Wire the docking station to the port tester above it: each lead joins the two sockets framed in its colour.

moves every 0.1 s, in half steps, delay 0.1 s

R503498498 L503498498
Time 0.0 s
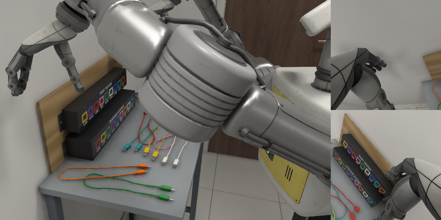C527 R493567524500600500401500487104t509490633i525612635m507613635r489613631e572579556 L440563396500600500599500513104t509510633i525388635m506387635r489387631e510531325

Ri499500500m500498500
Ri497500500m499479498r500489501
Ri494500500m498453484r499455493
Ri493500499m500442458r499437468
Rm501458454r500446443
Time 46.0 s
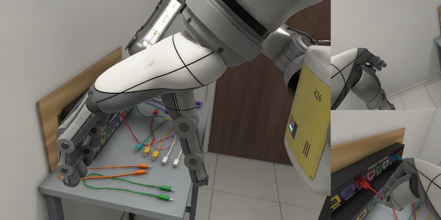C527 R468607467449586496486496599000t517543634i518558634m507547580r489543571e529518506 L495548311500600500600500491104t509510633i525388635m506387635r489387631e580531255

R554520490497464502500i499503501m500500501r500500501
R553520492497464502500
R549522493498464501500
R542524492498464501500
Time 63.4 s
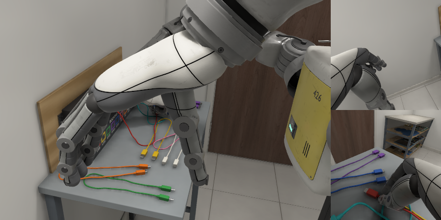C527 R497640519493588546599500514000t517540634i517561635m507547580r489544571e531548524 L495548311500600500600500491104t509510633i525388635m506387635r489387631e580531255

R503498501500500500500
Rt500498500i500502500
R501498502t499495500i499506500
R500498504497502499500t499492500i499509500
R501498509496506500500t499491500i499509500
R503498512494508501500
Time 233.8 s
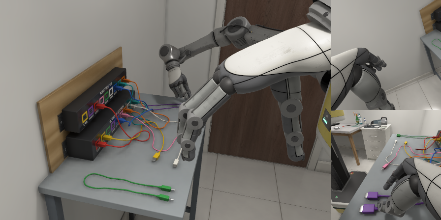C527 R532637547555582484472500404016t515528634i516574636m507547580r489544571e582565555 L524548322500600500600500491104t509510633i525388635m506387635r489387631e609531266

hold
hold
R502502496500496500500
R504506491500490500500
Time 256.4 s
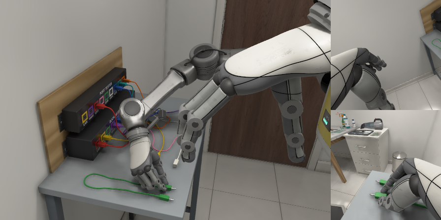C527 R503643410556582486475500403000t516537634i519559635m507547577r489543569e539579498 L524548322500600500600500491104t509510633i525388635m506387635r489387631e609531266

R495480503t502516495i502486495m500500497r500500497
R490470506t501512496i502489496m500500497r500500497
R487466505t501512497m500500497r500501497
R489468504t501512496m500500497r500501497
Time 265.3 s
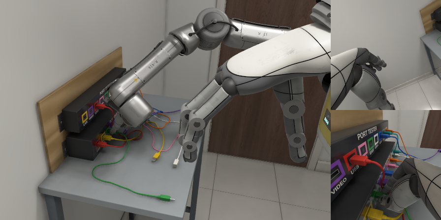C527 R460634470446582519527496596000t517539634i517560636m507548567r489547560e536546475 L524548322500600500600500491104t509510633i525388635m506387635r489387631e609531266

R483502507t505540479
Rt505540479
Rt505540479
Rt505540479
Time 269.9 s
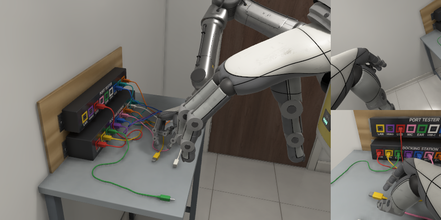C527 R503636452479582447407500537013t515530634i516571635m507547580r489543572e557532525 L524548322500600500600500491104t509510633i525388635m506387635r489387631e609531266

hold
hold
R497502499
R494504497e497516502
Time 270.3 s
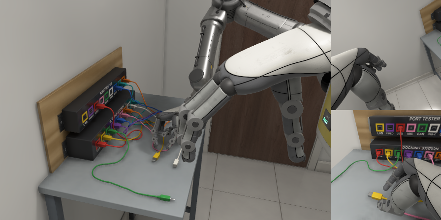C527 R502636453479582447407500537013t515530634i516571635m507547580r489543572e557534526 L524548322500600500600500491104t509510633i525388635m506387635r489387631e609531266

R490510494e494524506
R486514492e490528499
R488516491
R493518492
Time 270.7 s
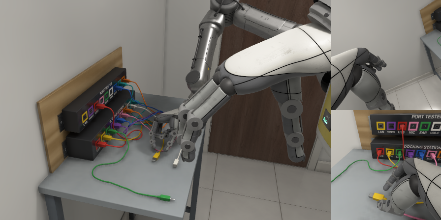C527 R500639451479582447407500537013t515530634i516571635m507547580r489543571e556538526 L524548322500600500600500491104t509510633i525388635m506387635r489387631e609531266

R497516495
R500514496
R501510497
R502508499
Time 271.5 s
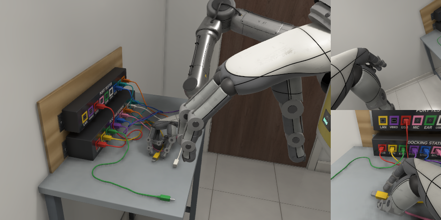C527 R498643449479582447407500537013t515530634i516571635m507547580r489543572e553542525 L524548322500600500600500491104t509510633i525388635m506387635r489387631e609531266

Rt501505500
Rt501505500i500495500
Rt501505500i501495500
Rt501505500i501495500
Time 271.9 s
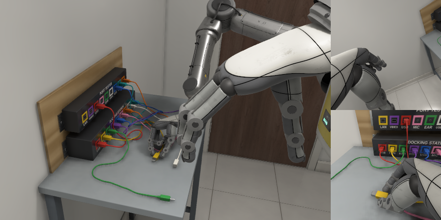C527 R498643449479582447407500537005t516535635i517566636m507547580r489543572e553542525 L524548322500600500600500491104t509510633i525388635m506387635r489387631e609531266

Rt501505498i501495498
Rt501515494i502485494m500500497r500501497
Rt503525490i504476489r500500497
Rt503525490m500500496r500500497
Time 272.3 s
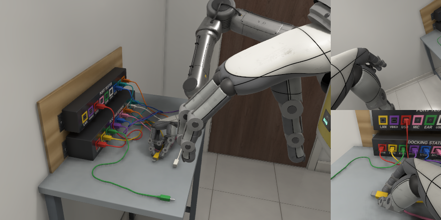C527 R498643449479582447407500537003t516536634i517563635m507547579r489544570e553543525 L524548322500600500600500491104t509510633i525388635m506387635r489387631e609531266

R504496502t501516495i502485495m500500497r500500497
R503490505t501512497i502489497m500500497r500500497
R505480509t501512496m500500497r500500497
R507470512t501512496m500500497r500501497
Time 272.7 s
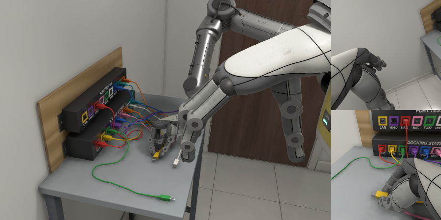C527 R498642450478582447407500537003t516537634i517564635m507548575r489543566e553542525 L524548322500600500600500491104t509510633i525388635m506387635r489387631e609531266

R509468516t501512496m500500497r500501497
R507470517t501512497m500500497r500501497
R507480512t501512497m500500497r500501497
hold
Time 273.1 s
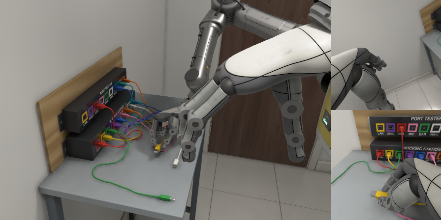C527 R500636452478582447407499537003t516537634i518564636m507548571r489545562e557537528 L524548322500600500600500491104t509510633i525388635m506387635r489387631e609531266

Rt501512496i501488495m500501497r500501499
R501498502
hold
hold
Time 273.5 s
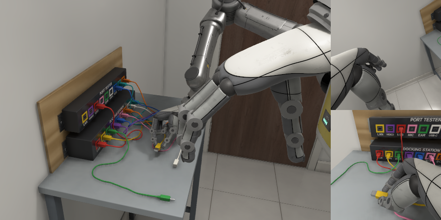C527 R500636453478582447407500537003t516537634i517564635m507549568r489546561e558536528 L524548322500600500600500491104t509510633i525388635m506387635r489387631e609531266

R507494500498504501500
R512488500500510500500e496492493
R521480497500518500500e494488490
R527470494500524500500t501513496i502487496r500501499e492484482
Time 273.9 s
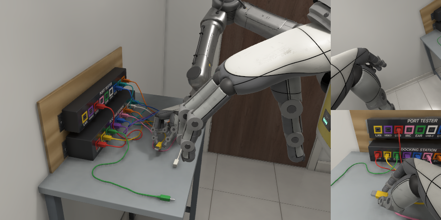C527 R501634453476582448409500541003t516537634i517564635m507549568r489546561e558536528 L524548322500600500600500491104t509510633i525388635m506387635r489387631e609531266

R521464493500532500500t501513496e488484475
R508458493500536500500t502516495i503484495e484480463
R489458493500538500500t502519494i503481493
R469456495500540500500t502522492i504479491
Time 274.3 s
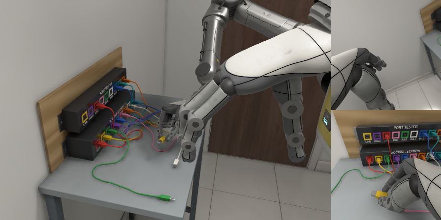C527 R504627451465582454421500561003t516537634i517564635m507549568r489547560e556532523 L524548322500600500600500491104t509510633i525388635m506387635r489387631e609531266

R458458494500540500500t502524490i504476489
R451462496503540501500t503526489i505474488
R450464497503540501500t503526489i502474488
R450466497500540500500t503526489
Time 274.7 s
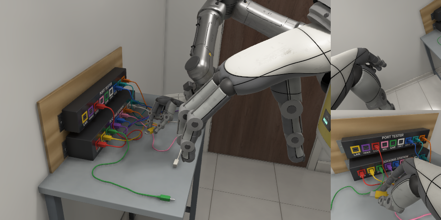C527 R494619451453582467441499581002t516538634i519563635m507549568r489547560e551529514 L524548322500600500600500491104t509510633i525388635m506387635r489387631e609531266

R447468496500540500500t503526489
R447468496501538502500t504526489
R444470495501538502500t504526489
R444472495501538502500t503523491i504477490
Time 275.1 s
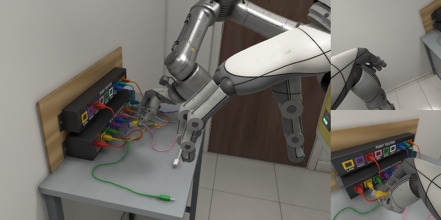C527 R482613450446582481466499594002t516537634i517563635m507549568r489547560e547528503 L524548322500600500600500491104t509510633i525388635m506387635r489387631e609531266

R442476496500540500500t503520493i504481492
R442478496500540500500t502518494i501482493
R440480495501540502500t503519493i497480491
R440486495501538502500t504523491i501478490
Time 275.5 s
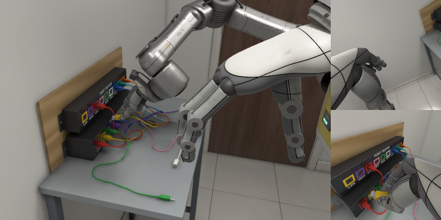C527 R470608450443582498494499600003t516537634i519563635m507549568r489547560e542532491 L524548322500600500600500491104t509510633i525388635m506387635r489387631e609531266

R443496498501538502500t504526490i503476489
R449508499501534502500t505527489i501474488
R457514502501528502500i495474487
R466516505501520502500i499474487
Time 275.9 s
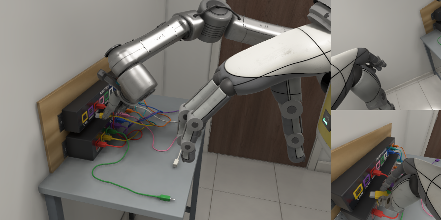C527 R458608449445583513520498598002t516538634i520563635m507549568r489547560e537540476 L524548322500600500600500491104t509510633i525388635m506387635r489387631e609531266

R473512509501512502500i503474488
R477506508
R483502507t506523491i502478490
R491500505t505515495i501486495
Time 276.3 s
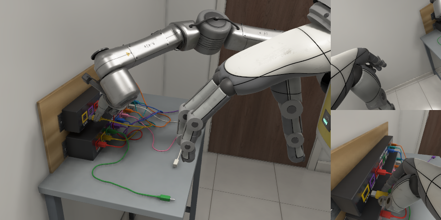C527 R452611450446583518527497596002t516537634i518563635m507549568r489547560e536547468 L524548322500600500600500491104t509510633i525388635m506387635r489387631e609531266

Rt505512497i502490497
Rt505512496
Rt505512496i502488496
Rt505511497
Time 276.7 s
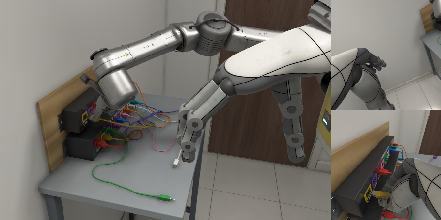C527 R451611451446582517527497596003t516537634i517564636m507549568r489547560e536547467 L524548322500600500600500491104t509510633i525388635m506387635r489387631e609531266

Rt505511497
R500498500t505511497
R497496499501502502500t505512496
R494498501t505512496
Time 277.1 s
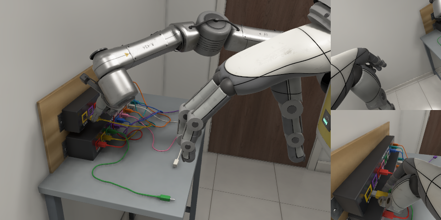C527 R450611450446582517527497596003t516537634i517564635m507549568r489547560e536547467 L524548322500600500600500491104t509510633i525388635m506387635r489387631e609531266

R490498503t505512497
R493498504494500501500t505511497
R496496505490500503500t505511497
R499496505500500500500t505512497
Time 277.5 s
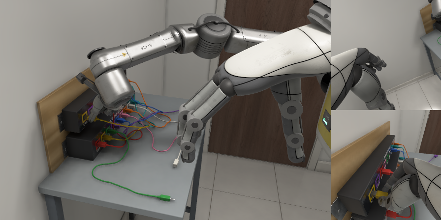C527 R448611451445582516528499596003t516537634i517564635m507549568r489547560e536549465 L524548322500600500600500491104t509510633i525388635m506387635r489387631e609531266

R498498501512500498500t505512496
R499500498512500498500t505515495i502485495
Rt505513496i502487495
Rt505515495i503484494
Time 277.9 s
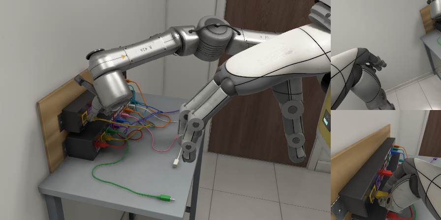C527 R448611450446582521528494596003t516538634i517564635m507549568r489547560e536550462 L524548321500600500600500491104t509510633i525388635m506387635r489387631e609531266

Rt505518494i503481493
Rt506524490i505475489
Rt507536482i507464481r500500501
Rt508538480i509462478
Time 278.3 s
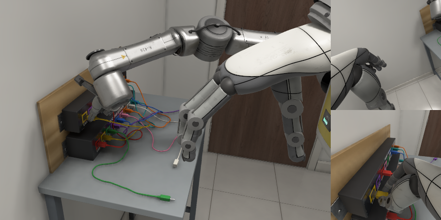C527 R448611451446582521528494596002t517538634i517564635m507549568r489547560e536550462 L524548322500600500600500491104t509510633i525388635m506387635r489387631e609531266

R499498505492500502500t508538480i509461478
R496498509486500503500
R495498507497500502500t507537481r500500499
R493500504512500498500
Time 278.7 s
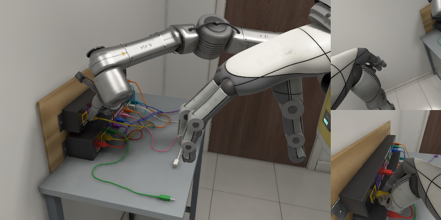C527 R447610451445582516528500596001t517539633i517564635m507549568r489547561e536549464 L524548322500600500600500491104t509510633i525388635m506387635r489387631e609531266

R490502503509500499500
R487504505497500502500
R489502509
R489502509
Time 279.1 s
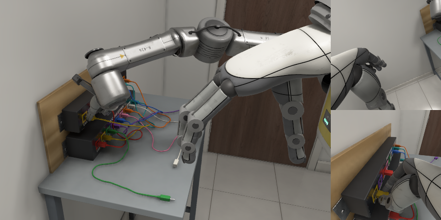C527 R446611451446582519528496596001t517539633i517564635m507549568r489547560e536551461 L524548321500600500600500491104t509510633i525388635m506387635r489387631e608531266

R488504507
R486506508t505538480
R485504511t505538480
R485502513t505538480
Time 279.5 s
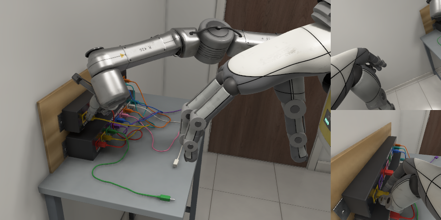C527 R446611451446582519528497596001t517539633i517564635m507549568r489547560e536552461 L524548322500600500600500491104t509510633i525388635m506387635r489387631e608531266

R484502512t505538480
R486502508t505538480
Rt505538480
Rt505538480
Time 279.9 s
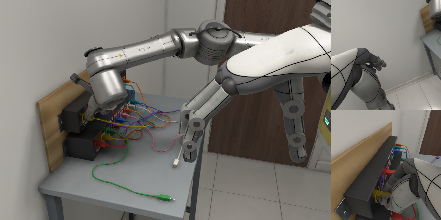C527 R445611451446582519528497596001t517539633i517565635m507549568r489547560e536553460 L524548322500600500600500491104t509510633i525388635m506387635r489387631e608531266

Rt505538480
Rt505538480
R491500508t505538480
R500500504t505538480
R510498501t505538480
R512498500t505538480
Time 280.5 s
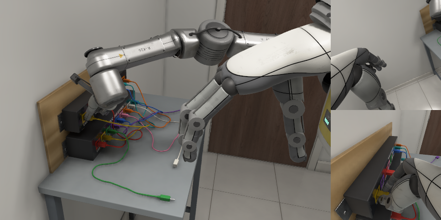C527 R445611451446582519528497596001t517539633i517564635m507549568r489547560e536552460 L524548322500600500600500491104t509510633i525388635m506387635r489387631e608531266

Rt505538480
Rt504534483i507464481
R507498500499500498500t505538480i508461478
Rt505538480
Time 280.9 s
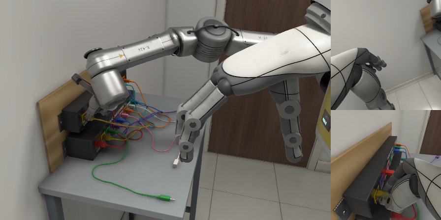C527 R445611451445582519528497596001t517539633i517564635m507549568r489547560e536551462 L523548322500600500600500491104t509510633i525388635m506387635r489387631e609531266

Rt505538480
Rt503530486i505469485
R503498501t501511497i502489497
R501496502t500499500i499500500
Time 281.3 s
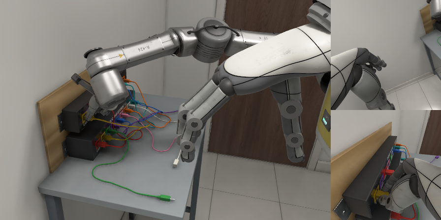C527 R445611451446582518528497596001t517539633i518565635m507549568r489547560e536551462 L524548322500600500600500491104t509510633i525388635m506387635r489387631e609531266

R507492500i499500500
R515488498i500500499
R522480499500502500500t500500499i500500499
R530472499500504500500t500497499i500502499
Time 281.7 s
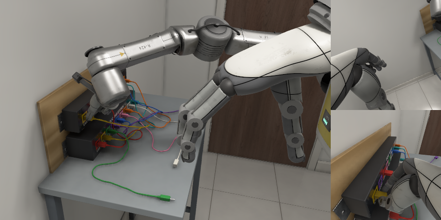C527 R447610451446582518528497596004t516537634i517567636m507549568r489547560e536550462 L524548322500600500600500491104t509510633i525388635m506387635r489387631e609531266

R538472506500512500500t499494500i499504500m500500502r500499502
R546478515500518500500t499495501i499503500m500499505r500498506
R552488526498528501500m500497506r500497507
R556496533498534501500m500500506r500498507
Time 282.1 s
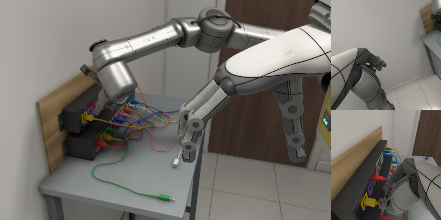C527 R455605452447582523537497593010t516532634i516570635m507548571r489545564e536545466 L524548322500600500600500491104t509510633i525388635m506387635r489387631e609531266

R559504538499538498500m500500503r500499505
R560506540499540498500m500500502r500500504e500498507
R560508540499542498500m500500502e502492503
R561510539500542500500m500500502e501490502
